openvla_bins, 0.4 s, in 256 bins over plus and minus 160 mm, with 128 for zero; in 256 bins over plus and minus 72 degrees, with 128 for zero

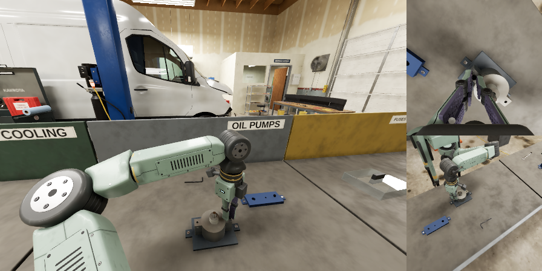R 79 254 444, 0 94 35, -66 27 -70, 8. Base. Camera 465, 0 -94 -35

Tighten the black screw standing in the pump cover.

131 128 129 128 210 159 0 128 128 128
